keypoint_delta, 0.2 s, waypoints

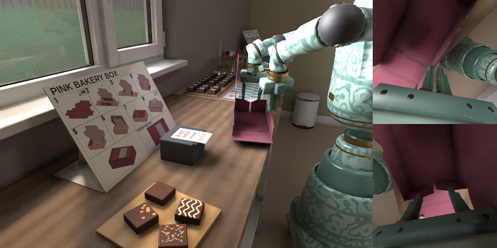R 298 348 1125, -1 100 1, -98 -1 19, 59. L 330 328 921, 5 99 16, 99 -7 14, 9. Base. Camera 425, 0 39 92, 100 0 0

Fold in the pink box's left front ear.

R499507500507500500498501501 L495501460491500504511500497 B500500500
